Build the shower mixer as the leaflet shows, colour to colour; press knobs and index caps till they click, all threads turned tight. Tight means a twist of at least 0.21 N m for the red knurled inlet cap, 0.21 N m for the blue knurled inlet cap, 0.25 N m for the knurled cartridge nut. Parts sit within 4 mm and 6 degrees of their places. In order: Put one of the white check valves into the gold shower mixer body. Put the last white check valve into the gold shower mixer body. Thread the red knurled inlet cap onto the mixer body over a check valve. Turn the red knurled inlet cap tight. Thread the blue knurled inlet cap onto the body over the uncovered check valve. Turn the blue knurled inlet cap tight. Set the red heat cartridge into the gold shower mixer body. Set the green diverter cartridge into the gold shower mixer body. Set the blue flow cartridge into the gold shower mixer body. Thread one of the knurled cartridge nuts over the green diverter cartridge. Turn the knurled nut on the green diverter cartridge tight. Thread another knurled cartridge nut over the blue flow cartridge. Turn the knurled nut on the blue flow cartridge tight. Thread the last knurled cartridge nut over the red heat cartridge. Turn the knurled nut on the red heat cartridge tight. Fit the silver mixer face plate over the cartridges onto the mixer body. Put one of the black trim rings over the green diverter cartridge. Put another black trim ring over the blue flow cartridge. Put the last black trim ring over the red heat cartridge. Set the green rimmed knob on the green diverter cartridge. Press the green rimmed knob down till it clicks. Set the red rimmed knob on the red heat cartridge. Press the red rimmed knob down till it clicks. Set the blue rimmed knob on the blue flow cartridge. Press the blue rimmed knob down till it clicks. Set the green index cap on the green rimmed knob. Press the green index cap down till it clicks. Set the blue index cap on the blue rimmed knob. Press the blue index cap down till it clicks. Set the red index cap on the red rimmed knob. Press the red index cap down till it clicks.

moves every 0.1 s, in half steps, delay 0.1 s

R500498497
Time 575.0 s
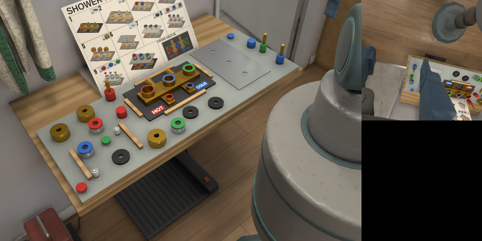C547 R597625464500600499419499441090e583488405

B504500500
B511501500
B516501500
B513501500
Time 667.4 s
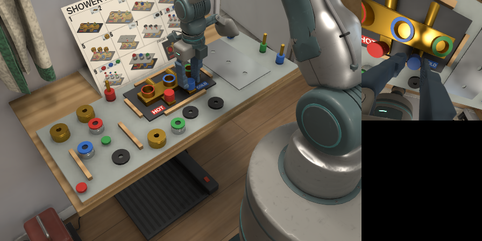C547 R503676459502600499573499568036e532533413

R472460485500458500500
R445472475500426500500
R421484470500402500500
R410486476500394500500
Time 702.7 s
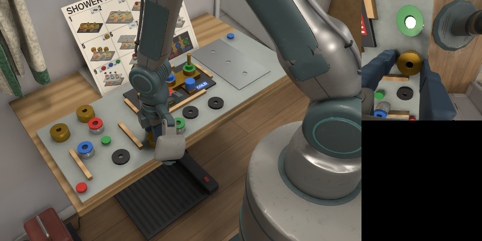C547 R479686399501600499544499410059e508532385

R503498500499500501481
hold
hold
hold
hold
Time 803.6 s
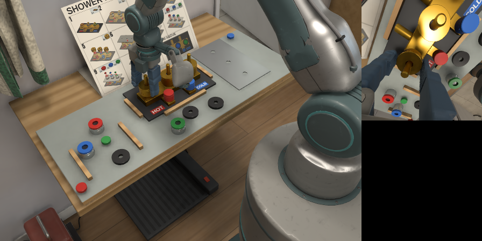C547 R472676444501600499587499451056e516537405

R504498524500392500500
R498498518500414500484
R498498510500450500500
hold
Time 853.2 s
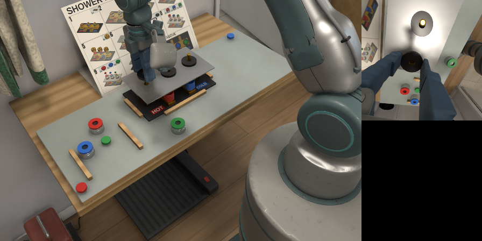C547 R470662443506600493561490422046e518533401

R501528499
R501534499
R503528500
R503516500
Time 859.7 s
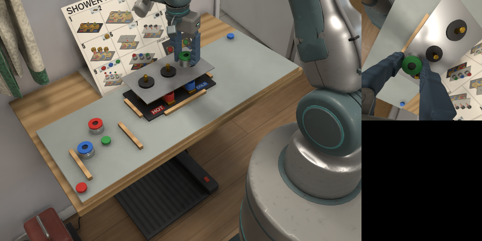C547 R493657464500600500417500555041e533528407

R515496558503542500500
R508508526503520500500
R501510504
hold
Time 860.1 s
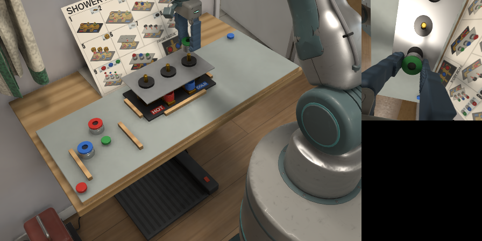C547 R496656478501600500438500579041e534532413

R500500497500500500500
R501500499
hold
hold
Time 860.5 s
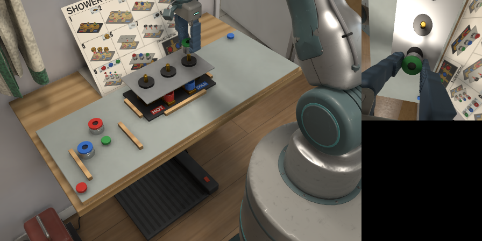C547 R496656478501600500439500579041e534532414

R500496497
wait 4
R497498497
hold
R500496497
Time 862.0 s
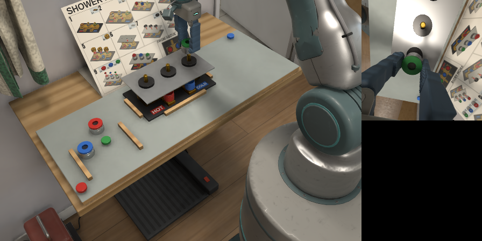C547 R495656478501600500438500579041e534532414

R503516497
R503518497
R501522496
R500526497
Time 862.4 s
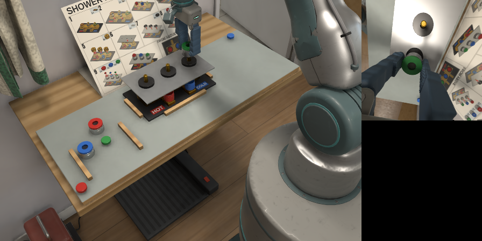C547 R496660477501600500438500579041e533534415

R500528497
R501524499
R500524497
R501530499
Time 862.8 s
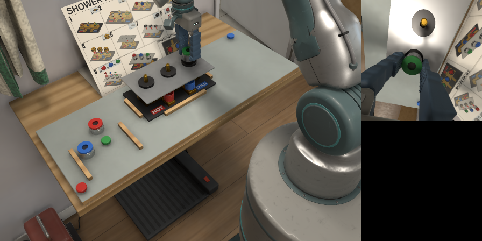C547 R496664477501600500438501579041e532536417

hold
R500526497
R501518496
hold
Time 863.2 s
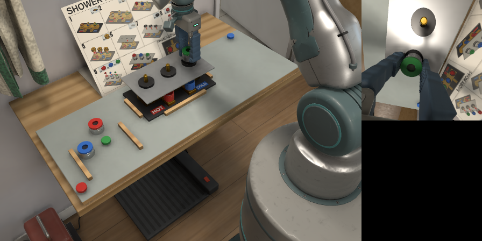C547 R496665477501600499438502579041e531537418

hold
R500512497
R500504497
R500498497
R501492496
R501490496
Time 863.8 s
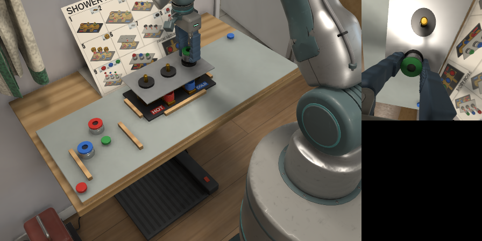C547 R496665477501600500438501579041e531537417

hold
hold
hold
R501488499
R501480499
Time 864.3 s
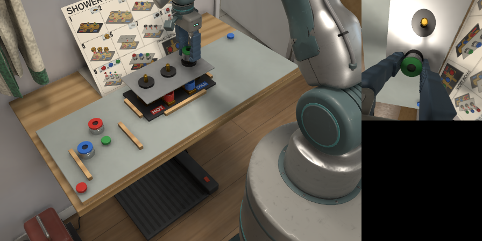C547 R496664477501600500438500579041e532536416

R501476499
R500478497
hold
hold
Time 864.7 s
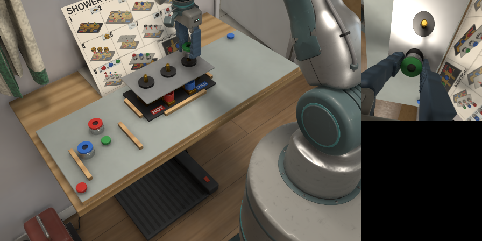C547 R496661477501600500438500579041e533534415

hold
hold
R501502499
R501508499
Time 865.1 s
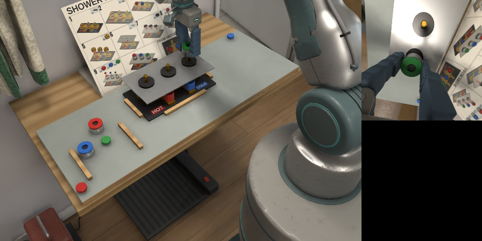C547 R496661477501600500438500579041e533534415

R501514499
R500516497
R500516497
R501514499
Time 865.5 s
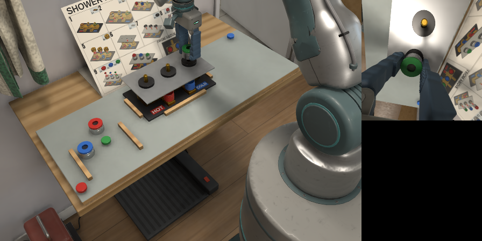C547 R496663477501600500438501579041e532535416

R501508499
hold
hold
R500500497500500500510
R500500497500500500508
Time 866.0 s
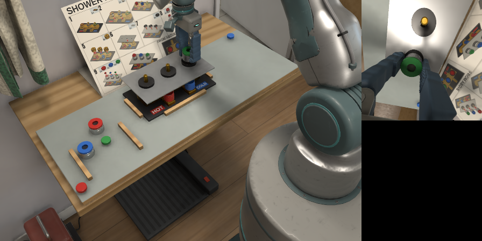C547 R496665477501600500438501579041e532536417

hold
hold
R501498499
R500498500
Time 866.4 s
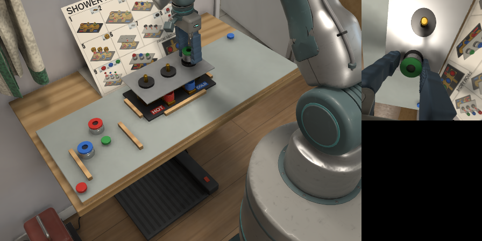C547 R496666477501600500438501579049e532537417

R499498501
hold
hold
hold
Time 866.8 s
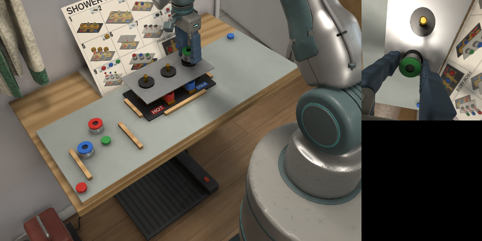C547 R495666478501600500438501579049e531537418

R500458500
R500426500
R503432494
R509468486
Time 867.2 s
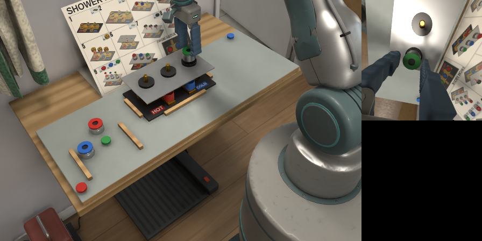C547 R495657478501600500438500579049e533534415

R516494479500500500500
R523502472
R519510476
R509518486
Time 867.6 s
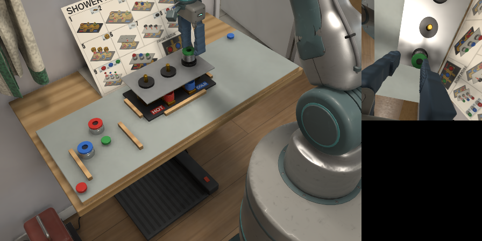C547 R499656474501600500438500579049e536530411

R501522496
R500520497
R501522499
R501530499
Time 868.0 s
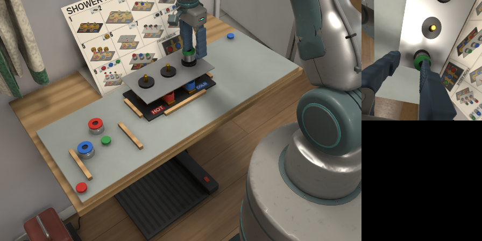C547 R499658473500600500438500579049e535530412

R500538497
R501542496
R500542497
hold
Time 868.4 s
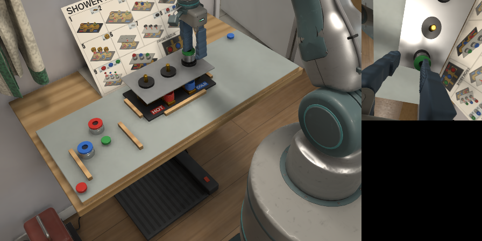C547 R499658473500600501438499579049e535531412

hold
R501526496
R501510496
R500488497
R496468493500498500500
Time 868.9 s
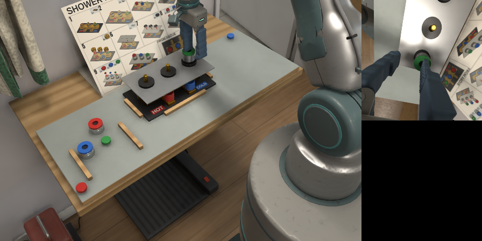C547 R499658473500600500438500579049e535531412

R476466478500486500500
R453480460500472500500
R426500446501460499500
R412508435500452500500
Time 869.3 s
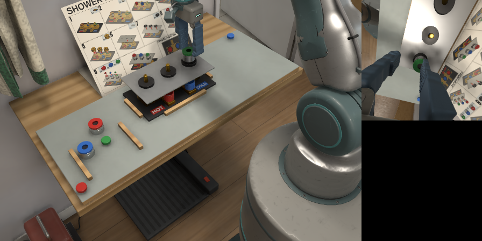C547 R494654469501600500431501573049e534529408

R407512429500448500500
R407512429500448500500
R407512429500448503500
R409514429499446501500
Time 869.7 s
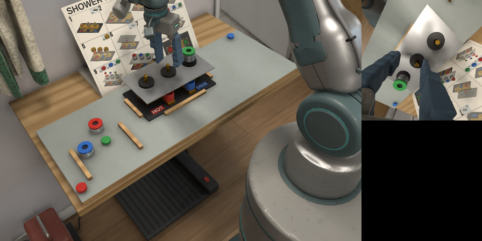C547 R474657454502600501408501540049e522530401

R411514428499446501500
R409514426499448501500
R411512425499448501500
R412512426499446501500
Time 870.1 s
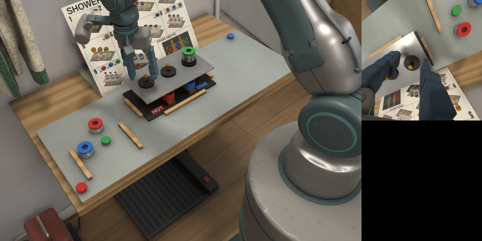C547 R457659441501600501400501508049e515533397

R412514426499446501500
R412516426499446501500
R416524428499446501500
R421534432499448501500
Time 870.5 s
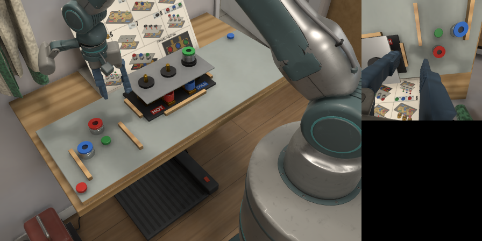C547 R437663424501600501406502465049e501540389

R437550447499460501500
R458558462500472503500
R482548481500486503500
R497530494
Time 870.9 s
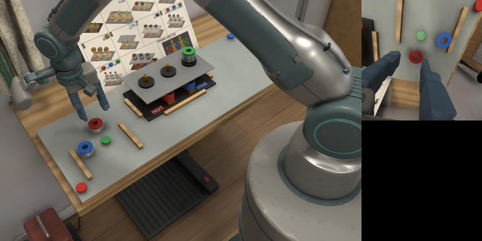C547 R426673415501600501418502443049e493547387

R503514500
hold
hold
hold
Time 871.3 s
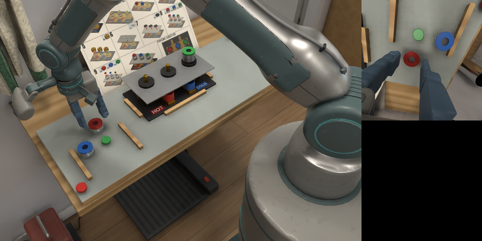C547 R425677414501600501419501441049e491550387

hold
hold
R504498501
hold
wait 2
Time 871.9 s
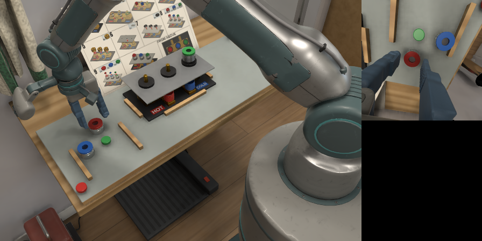C547 R425677414501600500419501441049e492550387

R503510503
R504524504
R504534504
R504532501
R504522501
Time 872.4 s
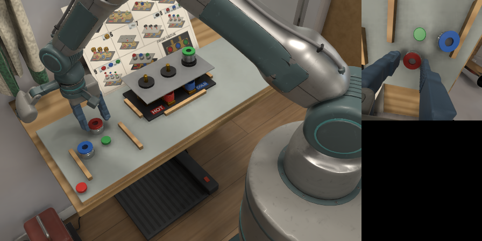C547 R425683415501600500419501441049e489553389

R506512503
R506504503
hold
hold
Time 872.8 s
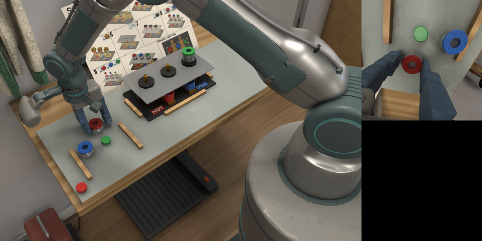C547 R426686415501600500419501441049e489554389

R503496500500500500481
hold
hold
hold
hold
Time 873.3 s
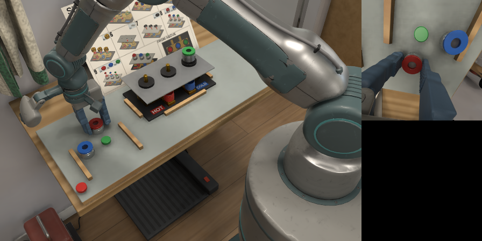C547 R426686415501600500419501441041e489554389

hold
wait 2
R506482500499496501500
R514464506499486501500
R539442521500460500500
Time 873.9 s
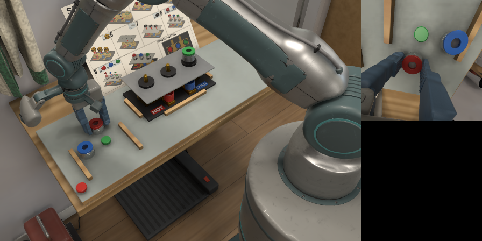C547 R426684416500600500420500440041e491552389

R567434535500432500500
R585432545500414500500
R592436550500408497500
R594438554500408497500
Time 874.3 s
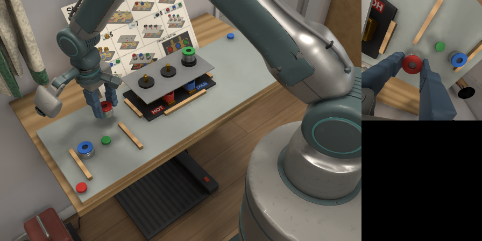C547 R437673422499600500451499413041e500542391

R592440555500408497500
R592440558500408497500
R591442560500410497500
R585450557500416497500
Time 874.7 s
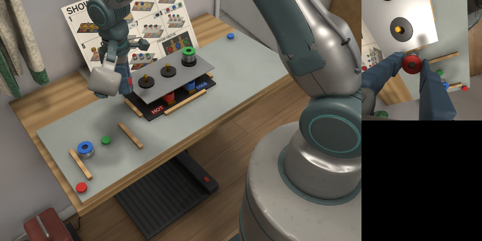C547 R455661433499600499514499401041e514532394

R573462552500428497500
R549486533503454497500
R524504516501478499500
R506510503501492499500
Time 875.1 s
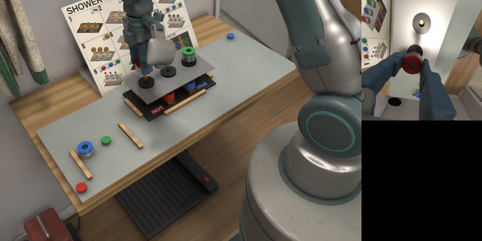C547 R469654443500600499559499419041e523527396

hold
R501500499
hold
hold
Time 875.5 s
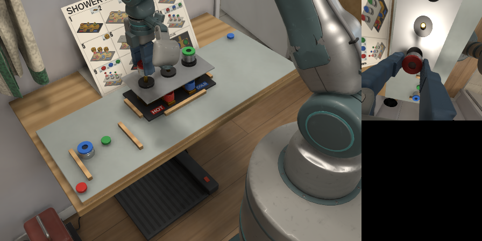C547 R470656444501600499562499421041e523528397

R501498499
hold
hold
hold
hold
R501498499
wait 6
R500504500
R499512499
R499516499
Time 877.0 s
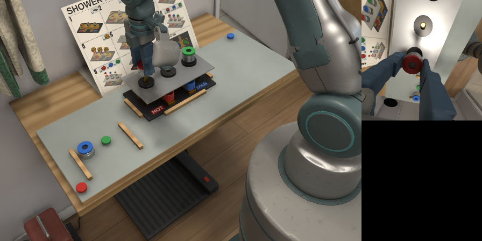C547 R470656444501600499562499421041e522528397

R500512500
R503512500
R503516500
R501520499
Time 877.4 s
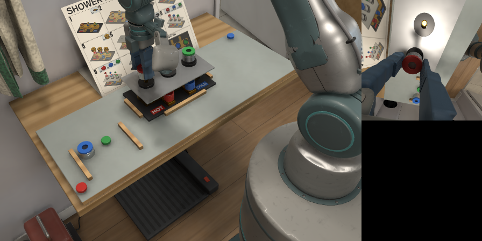C547 R469660444501600499562499421041e520530399

R501520499
hold
hold
R501500499
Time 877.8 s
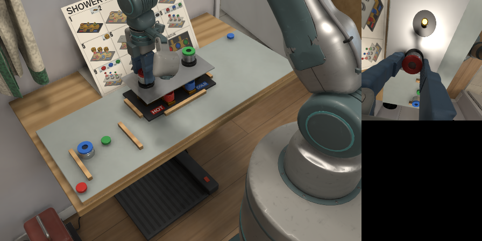C547 R469664444500600500562500421041e519531400

hold
R501500499499500499510
R501500499499500499509
hold
hold
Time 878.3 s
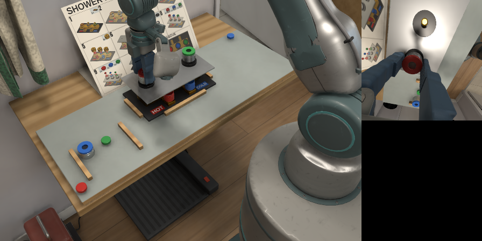C547 R469663444500600500562499421042e519531400

hold
R503498497
hold
R504498496
hold
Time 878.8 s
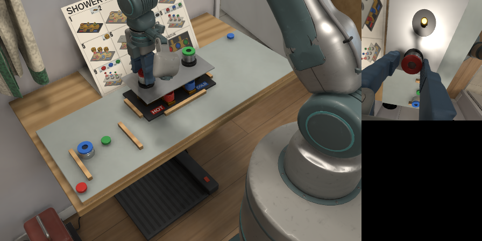C547 R469664444501600499562499421050e519532400

hold
hold
R503466497
R503440497
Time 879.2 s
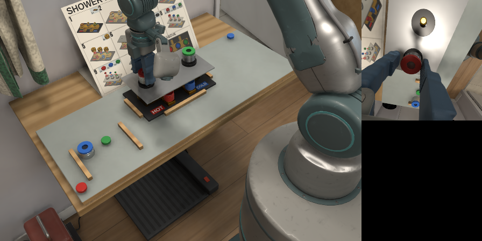C547 R470664443501600499562499421050e519531400

R500442503
R496472510
R485494522500500500500
R480504528
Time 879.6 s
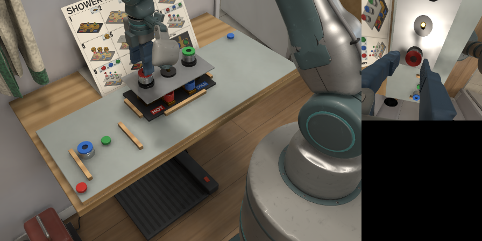C547 R469655445501600499562499421050e522529398

R487512521
R496518510
R501518501
R501516499
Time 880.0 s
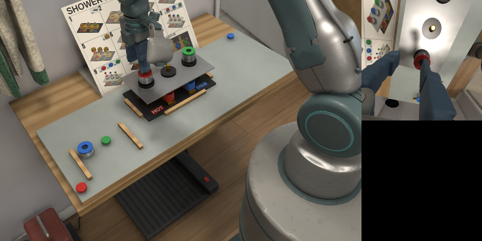C547 R466658448501600499562498421050e520531400

R501520499
R501528499
R501534499
R501542499
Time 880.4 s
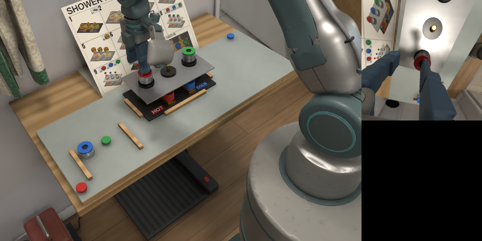C547 R466658448501600500562499421050e519532401

hold
hold
R503528497
R503512497
